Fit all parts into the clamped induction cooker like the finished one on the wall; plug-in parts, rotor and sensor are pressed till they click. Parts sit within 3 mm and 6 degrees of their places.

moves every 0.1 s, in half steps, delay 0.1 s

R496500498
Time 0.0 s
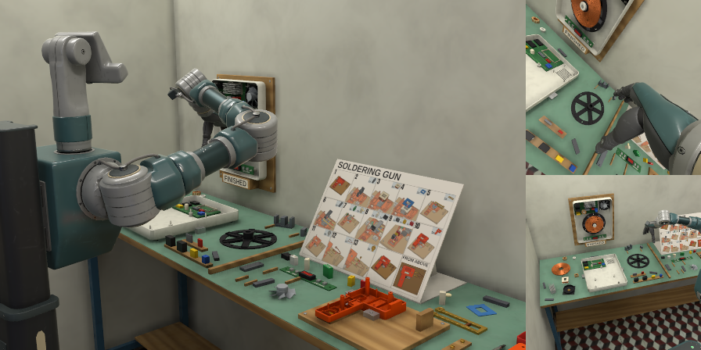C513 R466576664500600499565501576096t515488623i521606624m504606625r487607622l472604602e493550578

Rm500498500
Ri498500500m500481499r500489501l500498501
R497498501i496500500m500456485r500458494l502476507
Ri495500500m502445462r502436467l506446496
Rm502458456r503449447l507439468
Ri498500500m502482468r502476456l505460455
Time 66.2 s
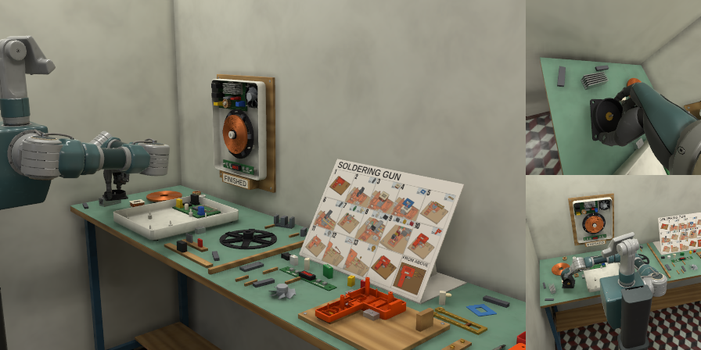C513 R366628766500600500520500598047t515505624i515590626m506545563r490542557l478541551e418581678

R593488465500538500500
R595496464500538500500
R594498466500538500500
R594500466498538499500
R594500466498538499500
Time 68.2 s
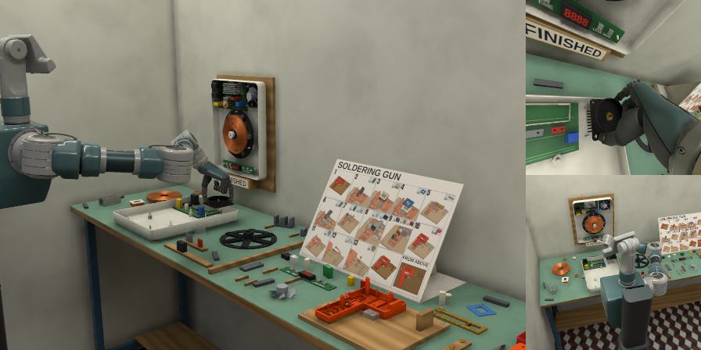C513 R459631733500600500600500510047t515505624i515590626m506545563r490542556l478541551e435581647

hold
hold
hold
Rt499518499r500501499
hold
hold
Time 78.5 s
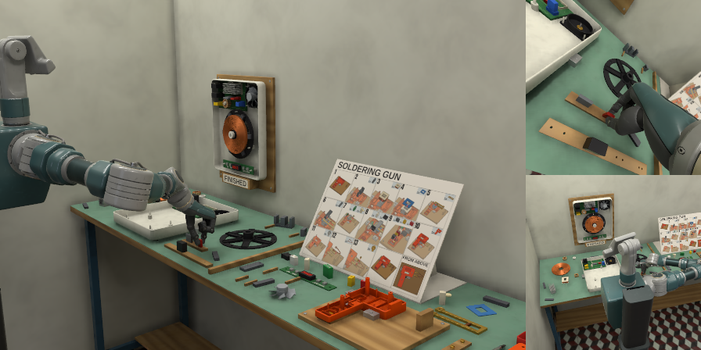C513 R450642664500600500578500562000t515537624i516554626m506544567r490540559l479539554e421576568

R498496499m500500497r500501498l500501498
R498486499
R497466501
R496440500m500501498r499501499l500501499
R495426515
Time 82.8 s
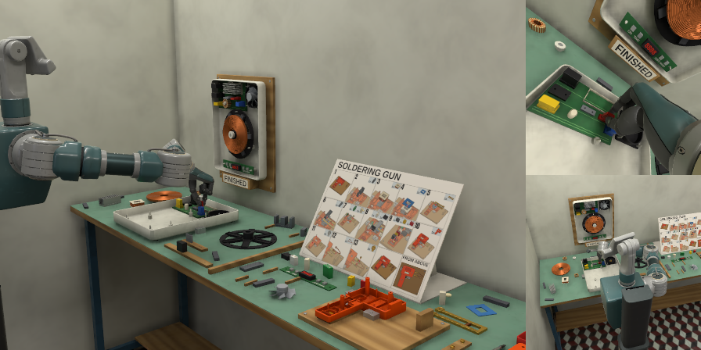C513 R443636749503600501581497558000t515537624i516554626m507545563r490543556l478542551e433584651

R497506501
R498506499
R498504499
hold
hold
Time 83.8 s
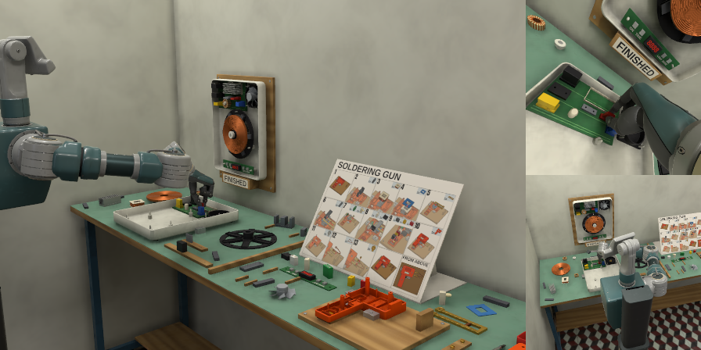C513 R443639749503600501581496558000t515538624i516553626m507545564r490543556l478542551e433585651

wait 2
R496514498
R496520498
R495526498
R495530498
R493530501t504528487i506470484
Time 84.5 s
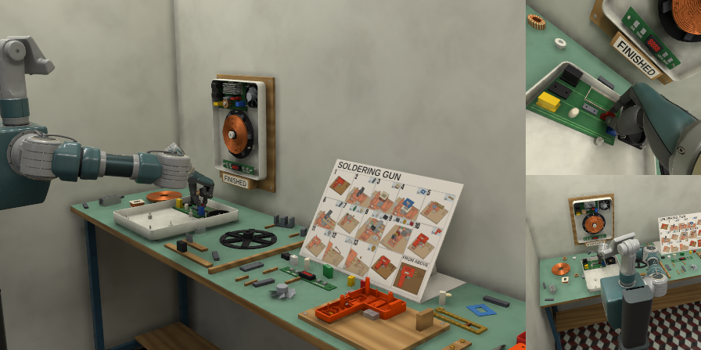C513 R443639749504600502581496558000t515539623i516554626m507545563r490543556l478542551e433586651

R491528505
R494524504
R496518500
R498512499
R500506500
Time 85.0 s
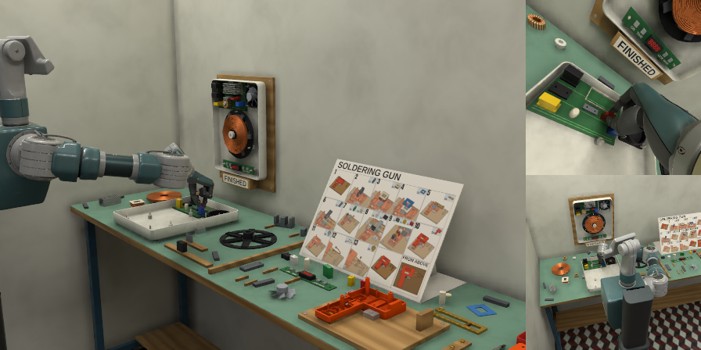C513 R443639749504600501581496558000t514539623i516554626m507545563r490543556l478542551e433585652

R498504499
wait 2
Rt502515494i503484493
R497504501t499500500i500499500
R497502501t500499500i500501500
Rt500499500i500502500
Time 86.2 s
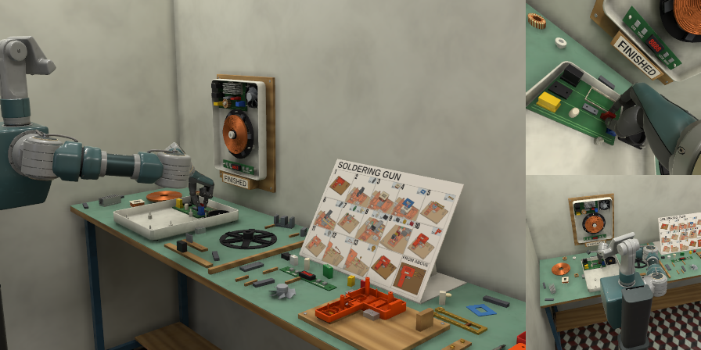C513 R443639749503600501581497558004t515533624i516559625m507544565r490542557l478541552e433585651

Rm500500505r500499503l500499503
R497494501t500499500i499501500m500501504r500500502l500500502
R497474501i500501500m500500502r500500502
R496452494m499500502r500500502l501500502
R497444462m499500502r500500502
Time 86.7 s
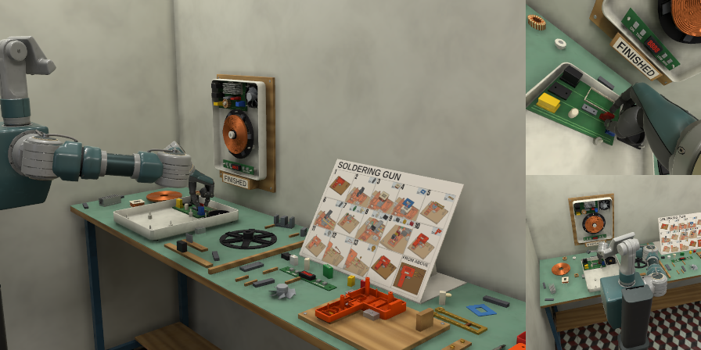C513 R443636749503600501581497559007t515531624i515563625m507544572r490541563l478540557e434583651

R497450429m500500502r500500502l500500502
R496470402499500502500
R494488392499498502500r500499501l500500501
R493498387m500500501r500499501
R493500387499498502500l501499501
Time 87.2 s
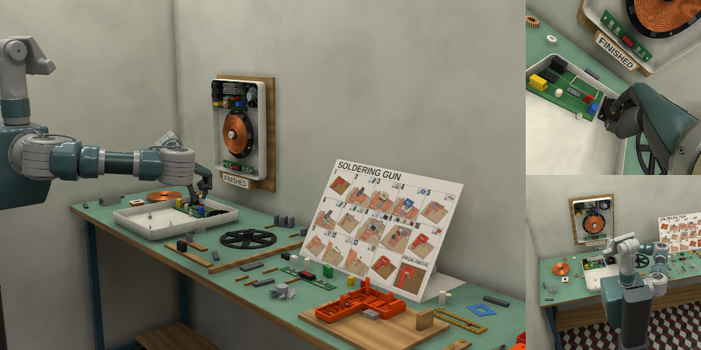C513 R443627728503600501581497559008t515531624i515563626m507544574r490541565l478540559e440579628

R493500389498498504500
R493502389
R493502389497498501500
R493500389497496501500
R494500390
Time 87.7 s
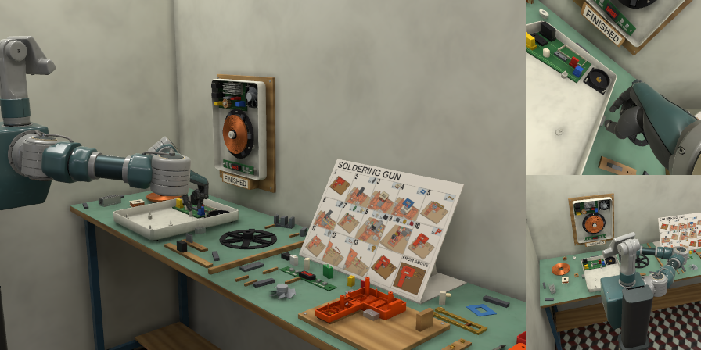C513 R442627698502600501580498560008t515531624i515563626m506544574r490540566l479539560e437578598

R494504392499498502500
R495516404
R496528421499498502500
R496536455
R498534486
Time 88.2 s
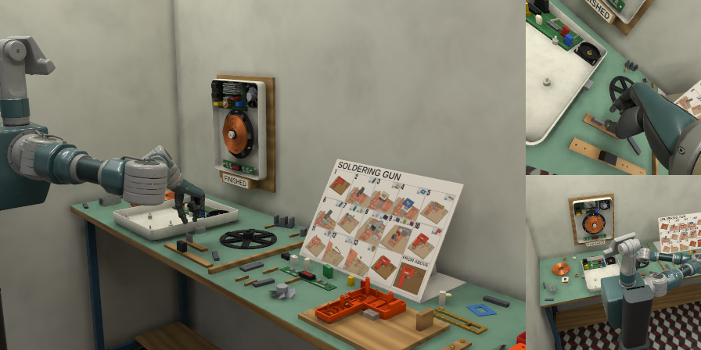C513 R441631674500600500578500562008t515531624i515563626m506544574r490540566l479539560e426576575

R497522501
hold
hold
hold
hold
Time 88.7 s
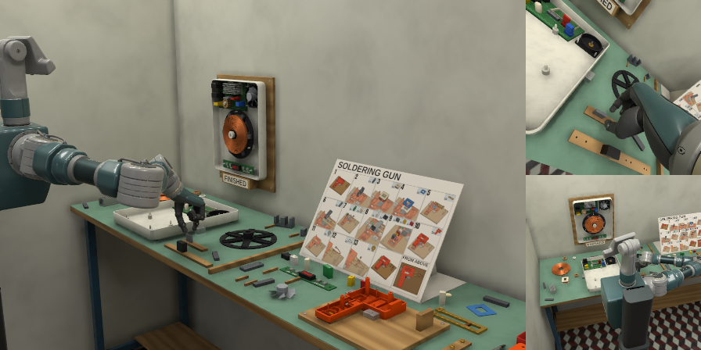C513 R441635673500600500578500562008t515531624i515563626m506544574r490540566l479539560e426577575

R496510509
R494520517
R494526517
R496526509
R497522503
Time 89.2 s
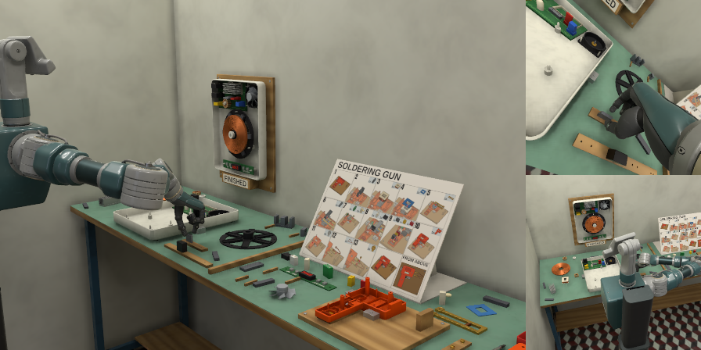C513 R441640676500600500578500562008t515531624i515563626m506544574r490540566l479539560e428579578

R496516498
hold
R497502501
hold
hold
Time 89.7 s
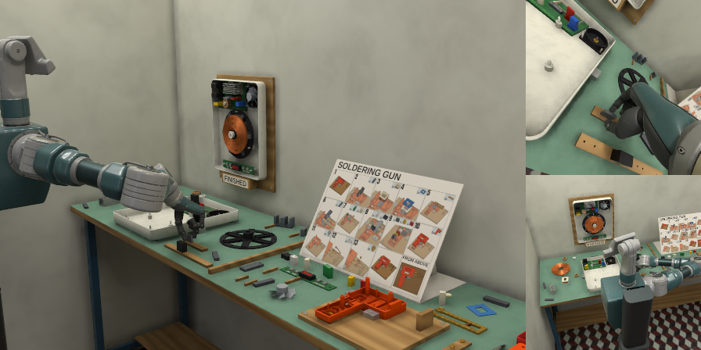C513 R441642676500600500578500562008t515531624i515563626m506544574r490540566l479539560e428580578

Rt500502500i500497500
Rt500504500i500495500
Rt500504500i500494500
Rt500504500i501494500
Rt500504500i501494500
Rt500504500i501494500
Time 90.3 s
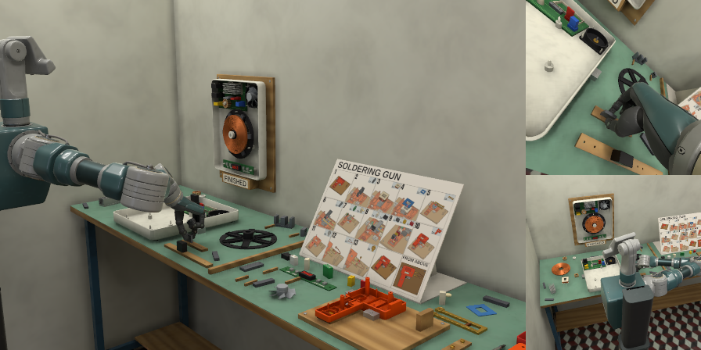C513 R441642676500600500578500562000t515535624i516556626m506544574r490540566l479539560e428580578

Rt500501500i500498499
Rt501504498i501493497m500500499l500500499
Rt501509497i502489496m500500497r500500497l500500497
Rt501513495i502487495l501500497
Rm500500497r500500497
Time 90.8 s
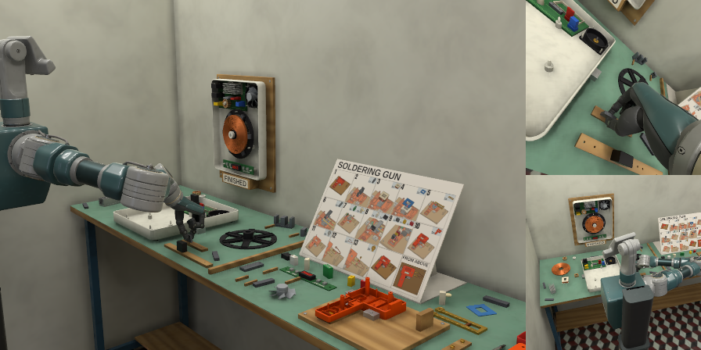C513 R441642676500600500578500562000t515536624i517554626m506544572r490540564l479539558e428580578

Ri502487495m500500497r500500497l501501497
Rt501512496m500500497
Rm500500497r500500497
Rm500500497r500500497l500500498
hold
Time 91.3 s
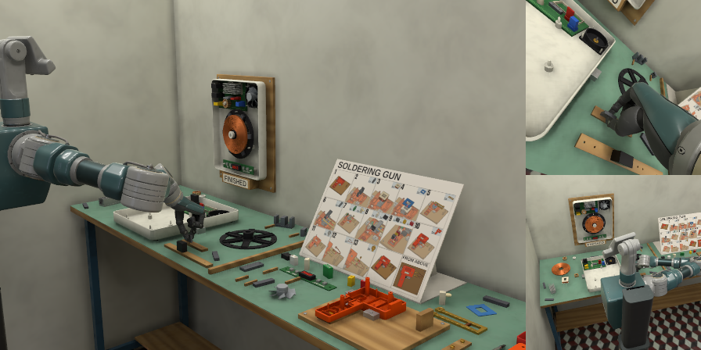C513 R441642676500600500578500562000t515537624i516554626m506544568r490540560l479540554e428580578

Rm500500497r500501497l500500498
R498492499
R496480498m500500497l500501499
R496456500
R498436505m500501498r499501499l500501499
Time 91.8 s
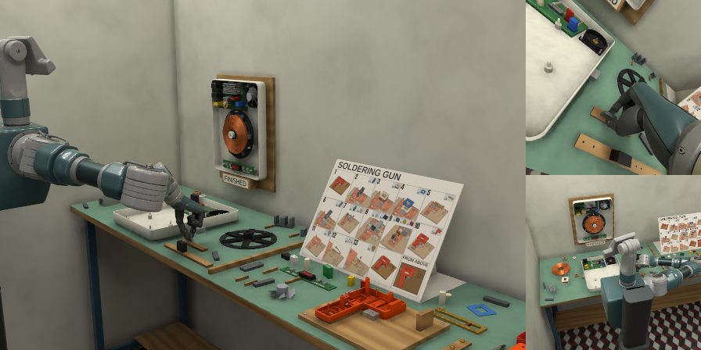C513 R440640676500600500578500562000t515537624i516554626m507544564r491541557l479540552e428579578

R499424526
R497426551e528480550
R494448581r500502499l500501499
R494474601
R493492609
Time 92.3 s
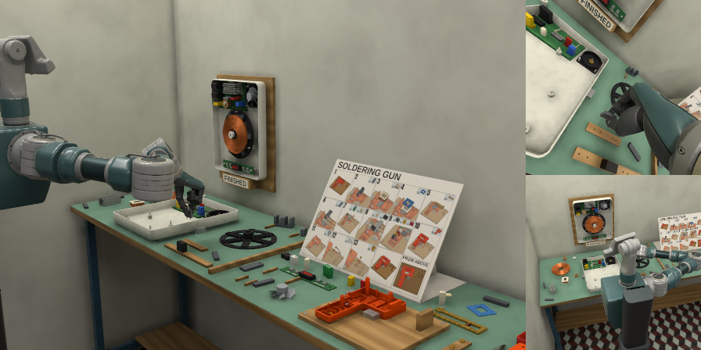C513 R440624688500600500578500562000t515537624i516554626m507545563r490543556l478542551e436576593

R493496609
R492498606
R494498607
R493498609
R493498609
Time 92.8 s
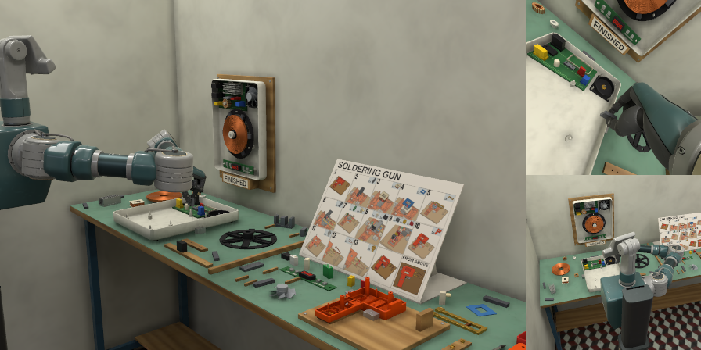C513 R439623716500600500578500562000t515537624i516554626m507545563r490543556l478542550e440578623

R494498607
R494498607
R494500607
R493506604
R495520590
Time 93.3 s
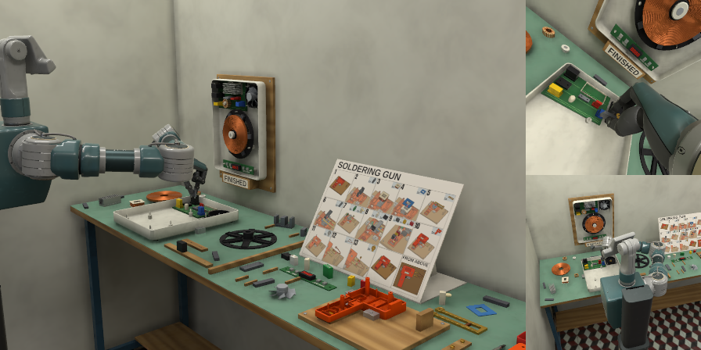C513 R438624745500600499578501562000t515537624i516554626m507545563r490543556l478542550e435578650

R496532568
R499538537
R499534513
R498520499
hold
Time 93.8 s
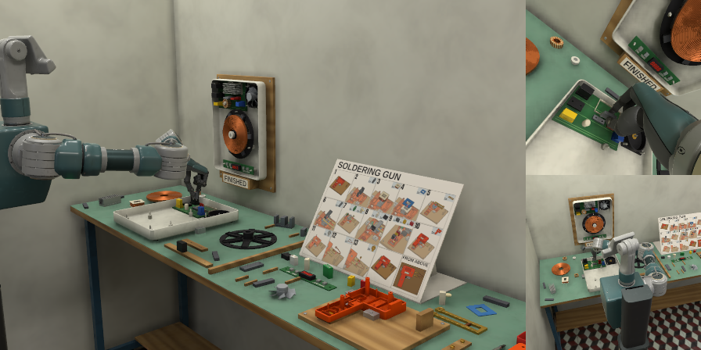C513 R437632757500600500578500562000t515537624i516554626m507545563r490543556l478542550e431581659

hold
hold
hold
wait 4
R500506500502506501500
R500514500504510502500
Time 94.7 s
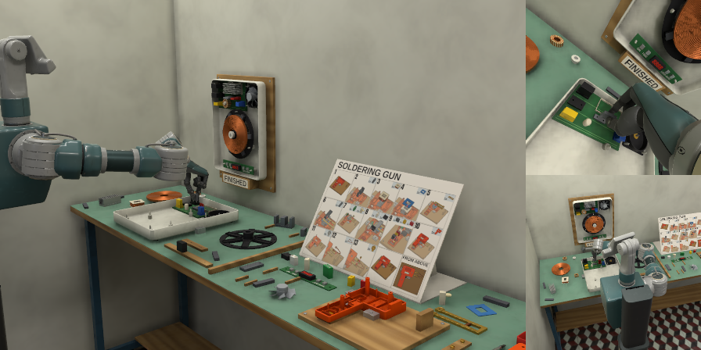C513 R437632757500600501579500561000t515537624i516554626m507545563r490543556l478542550e431581658

R497520501504510502500
R497520501t503512496
R497512501
hold
hold
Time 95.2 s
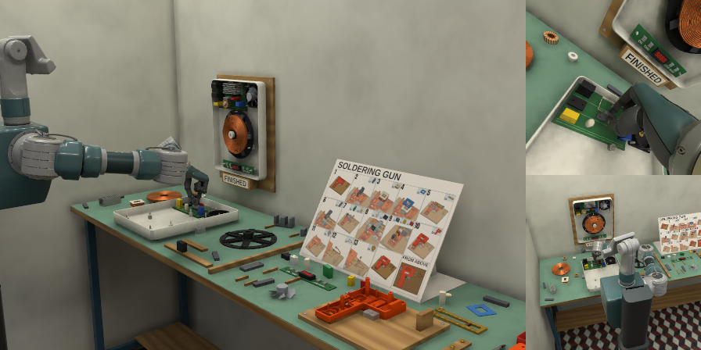C513 R437636757499600502582499557000t515537624i516554626m507545563r490543556l478542550e430584659

R498502499
R498504499
R498506499500502500500
R496506498
hold
hold
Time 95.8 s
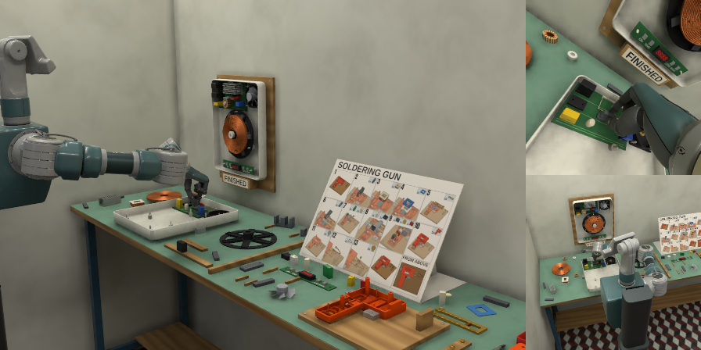C513 R437637757499600502582499557000t515537624i516554626m507545563r490543556l478542550e430584659

R497500501
hold
hold
hold
R498502499
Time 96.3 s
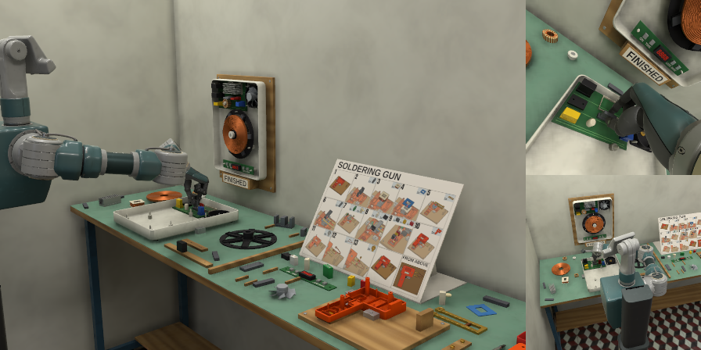C513 R437638757499600502582499557000t515537624i516554626m507545563r490543556l478542550e430584659

hold
hold
hold
R496504498t503520493i504480491m500500501r500500501l500500501
R496510498t504528487i506471485
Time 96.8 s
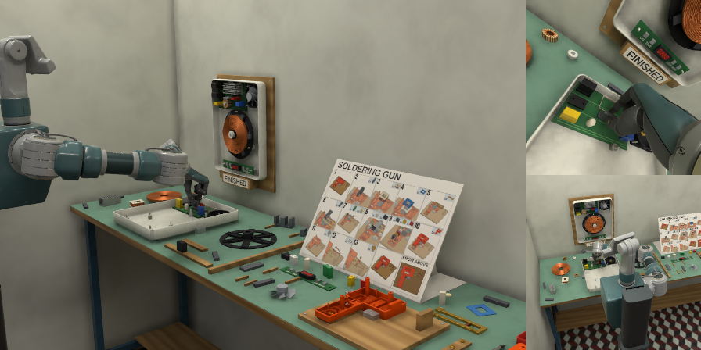C513 R437638757499600502582499557000t515537624i516554626m507545563r490543556l478542550e430585658

R496512498t504529487i506471484
R496514498i506470484
Rm500500499r500500499
hold
hold
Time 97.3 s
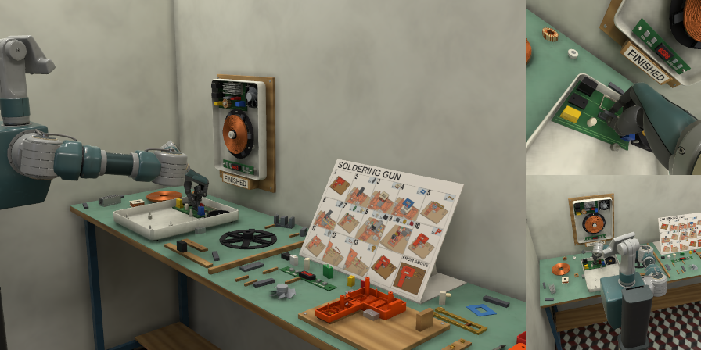C513 R437639757500600503582499557000t515538624i517554626m507545563r490543556l478542551e430585658

R496516498
R496522498
R495528496
R495532498
R493532501
R491532505497500501500
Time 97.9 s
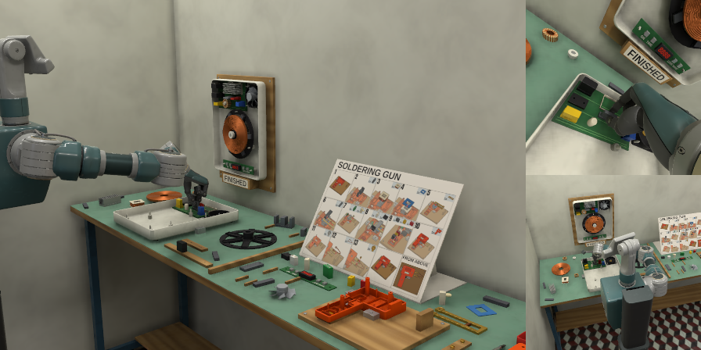C513 R437639757500600504582498557000t515538623i517553626m507545563r490543556l478542551e430586659

R492526503
R496520500
R498514499
R499508497
R499506497
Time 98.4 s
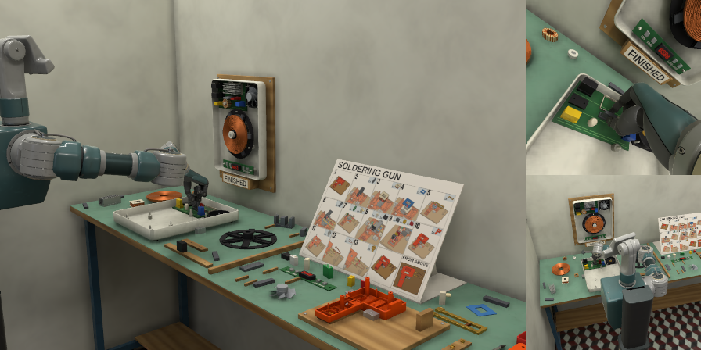C513 R437639757500600503582498557000t515538624i516553625m507545563r490543556l478542551e430585659

hold
hold
Rt502515494i503484493
R497504501t499500500i500499500
Rt500499500i499501500
R496502500t499499500i498502500
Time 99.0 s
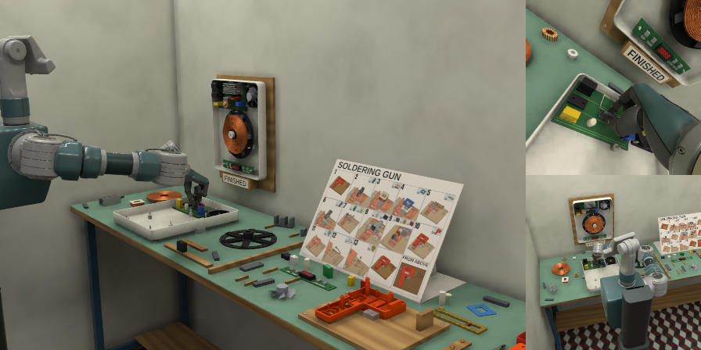C513 R437639757500600503582499557000t515536624i517554626m507545563r490543556l478542551e430585659

R496500498t500499499i499502499
Rt500498500i500502500
R497496501t500495500i499506499m500499504r500498504l501498502
Rt500496501i499506500r500499504l500499503
R497498501t500499501i499504500m500499508r500498507l501498505
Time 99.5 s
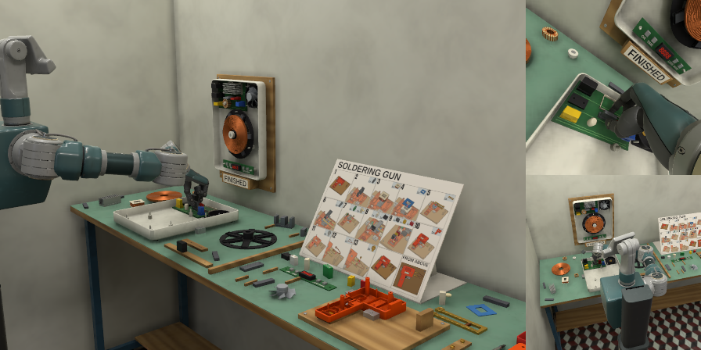C513 R437639757499600503582499557005t514532624i516560625m507544566r490542559l478541553e430585659

Rm500500505l500499503
R498496499t501498500i500503500m500501504r500500503l500500502
R496474498t501494500i500506500m500500502r500500502l500500502
R498452495m499500502r500500502
R501442463t500496500
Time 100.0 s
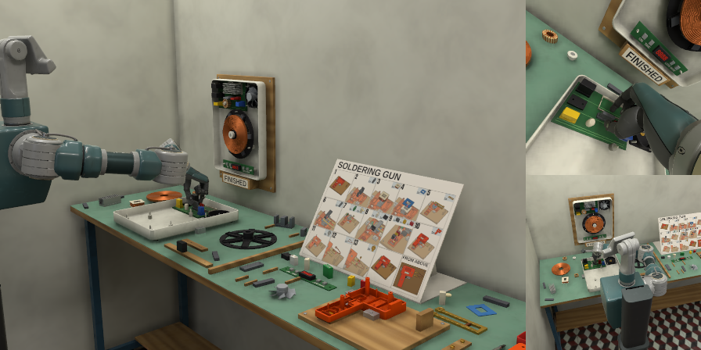C513 R437634757500600503582499557013t515527625i515566625m507544572r490541564l478540558e431582658

R506448428500498500500m500500502r500500502l501500501
R511466402l501500501
R512484391
R513496388497498501500l500499501
R511500389
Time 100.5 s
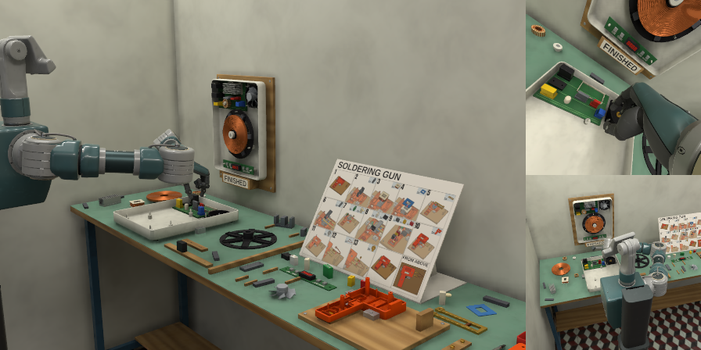C513 R441626732500600503582499558015t515526625i515568626m507544574r490541566l479539559e439579635

R511500389498498499500
R511500389
R512498389
R512498389497498501500
R512498389
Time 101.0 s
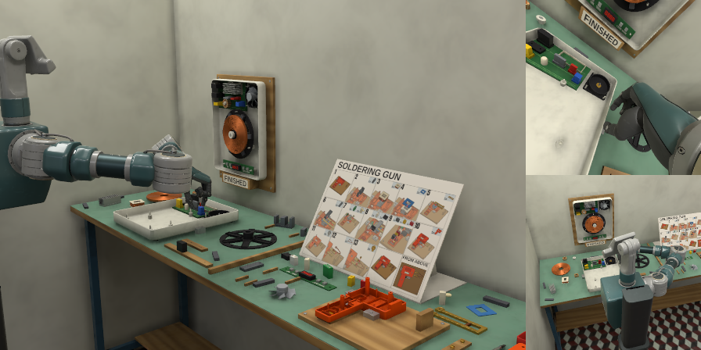C513 R445626703500600502581499559015t515526625i515568626m507544574r490541566l479539559e438577605

R512498389
R511498387498498499500
R511500387
R512498389
R512498389498498499500
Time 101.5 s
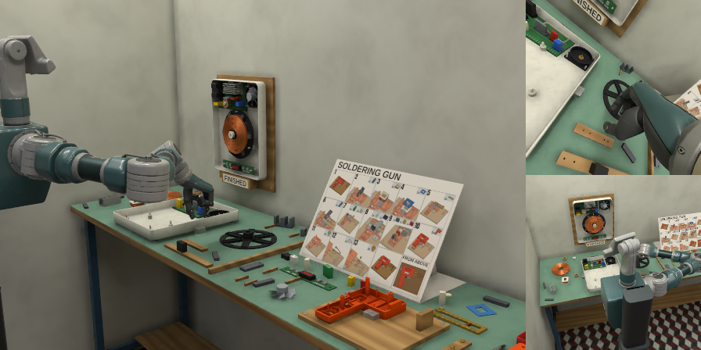C513 R449626673500600501580499560015t515526625i515568626m507544574r490541566l479539559e427574575

R512498389
R512498389
R512498389
R512498389497498501500
R512498396
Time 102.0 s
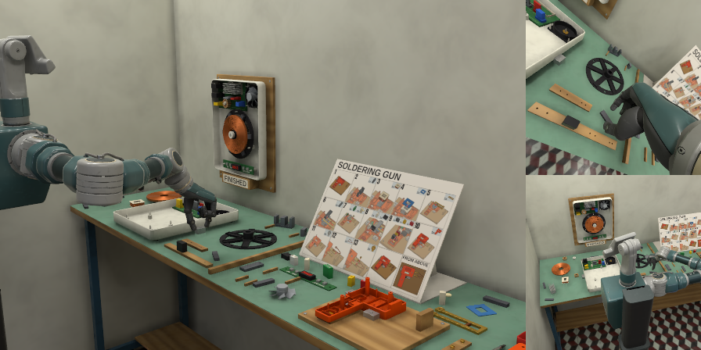C513 R453626644500600500579500561015t515526625i515568626m507544574r490541566l479539559e405568551

R509498406e422486454
R507498431
R504498456
R500500480
hold
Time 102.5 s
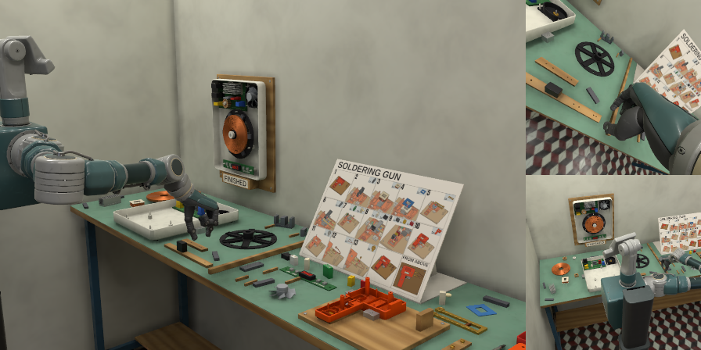C513 R455625628500600500579500561015t515526625i515568626m507544574r490541566l479539559e391566544

hold
R499498502
B500501500
B500509500
R497500501 B502524501
B503540502
R494496508499498497500 B504552503
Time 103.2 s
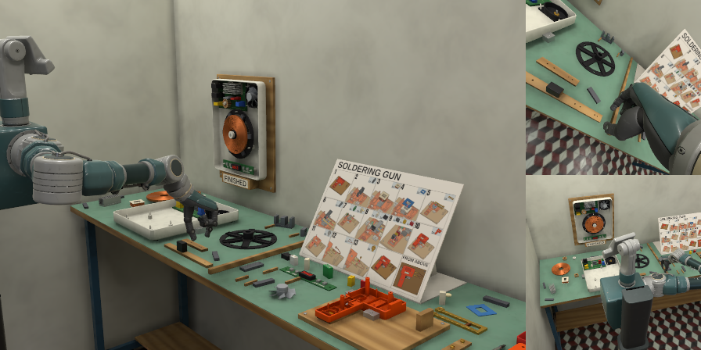C513 R452626632499600500579500561015t515526625i515568626m507544574r490541566l479539559e387566551

B504556503
R497500501500500500500 B504552502
B504541502
B502525501
hold
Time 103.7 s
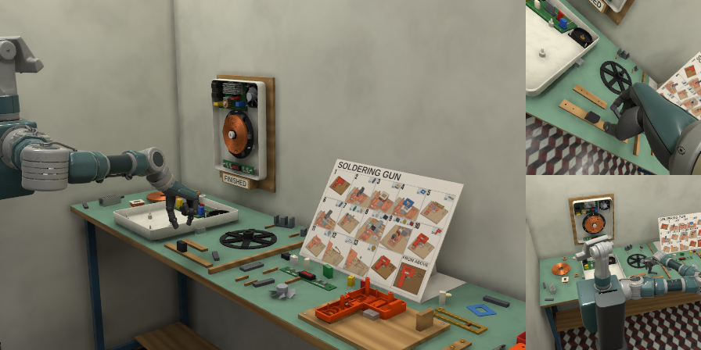C513 R437625656500600500578500563015t515526625i515568626m507544574r490541566l479539559e374565572

hold
R500500496
hold
hold
R495496506
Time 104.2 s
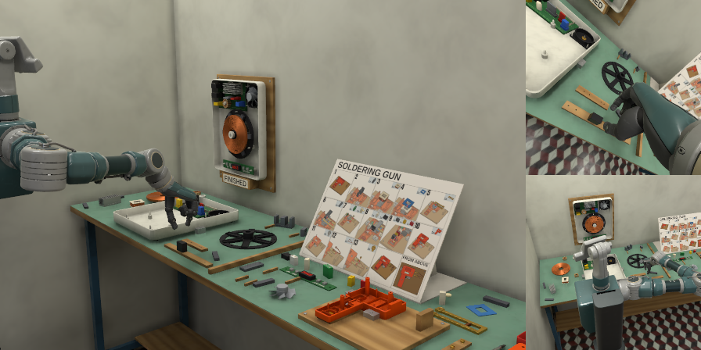C513 R437626655500600500578500562015t515526625i515568626m507544574r490541566l479539559e374565571

hold
hold
hold
R500518496
R502536490
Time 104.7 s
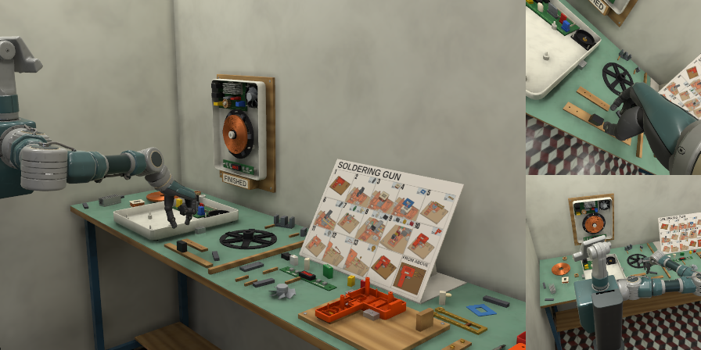C513 R437626656500600500578500563015t515526625i515568626m507544574r490541566l479539559e374565571

R502542490
R503532493
R499518497
R498506499
hold
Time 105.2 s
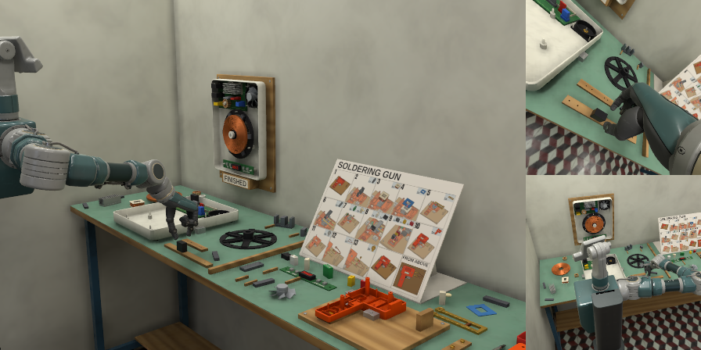C513 R438634654500600500578500563015t515526625i515568626m507544574r490541566l479539559e375565572

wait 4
R499498502
hold
hold
R499500502
hold
hold
R494510508
R493520515
R494528513
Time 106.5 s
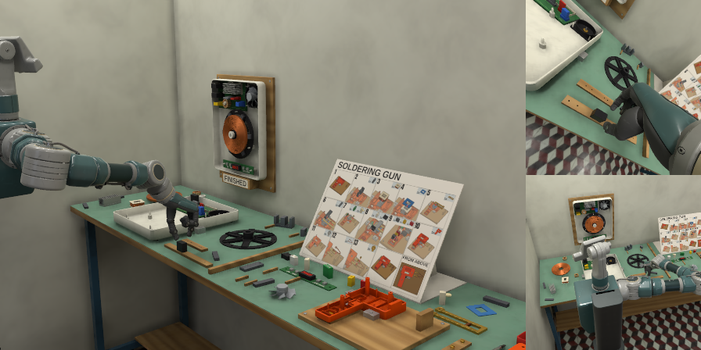C513 R438635655500600500578500562015t515526625i515568626m507544574r490541566l479539559e377565572

R497528507
R496522505
R497514503
hold
R498502499
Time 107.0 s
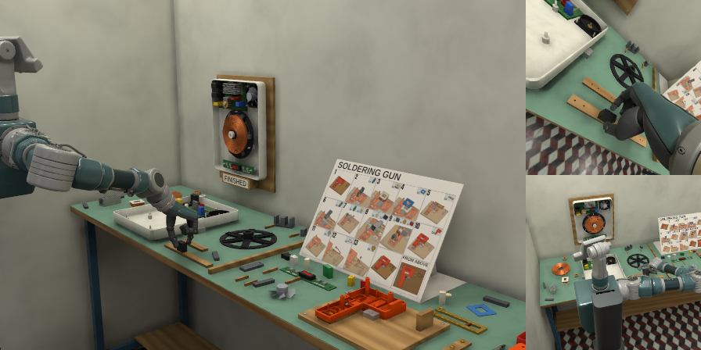C513 R438641656500600500578500562015t515526625i515568626m507544574r490541566l479539559e379566573

hold
hold
R497498501t500503500i500497500
Rt500506500i500495500
Ri500495500
Rt500505500i500494500
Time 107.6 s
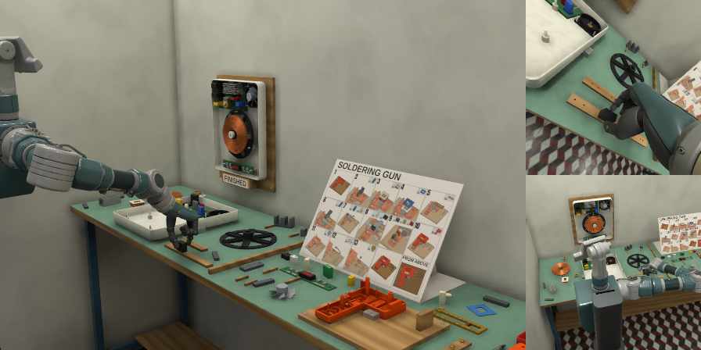C513 R438641656500600500578500562010t515530625i515564626m507544574r490541566l479539559e379566573

Rt500505500i500494500
Rt500505500i501494500
Rt500504499i501496499
Rt500509497i501492497m500500498r500500498l500501498
Rt501513495i502487495m500500497r500500497l501500497
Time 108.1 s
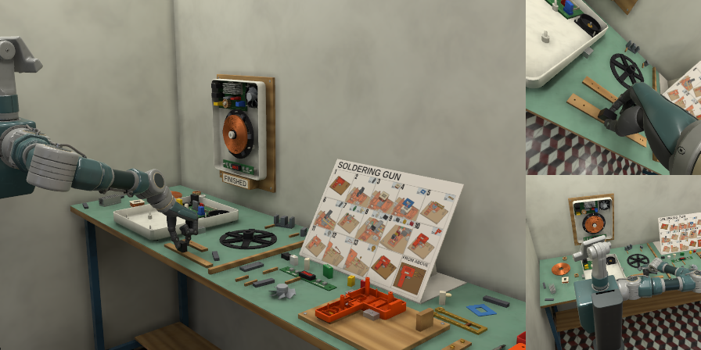C513 R438641656500600500578500562005t515532625i516561626m507544574r490541566l479539559e378566573

Rl501501497
Rt501514495i502486495m500500497r500500497l501501497
Rm500500497r500500497
Rm500500497l500500498
Rm500500497r500500497l500500498
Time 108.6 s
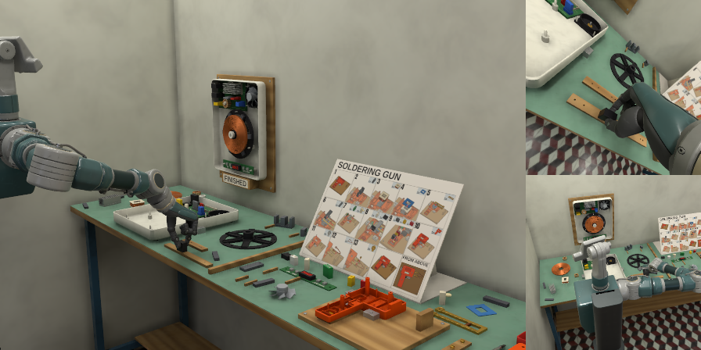C513 R438641656500600500578500562004t515533624i516560626m507544569r490541561l479540555e379566573

hold
R497500501t502514496m500500497r500500497l500501498
R497498501
R497492501m500500497r499501498l500501498
R497480501
R497456501
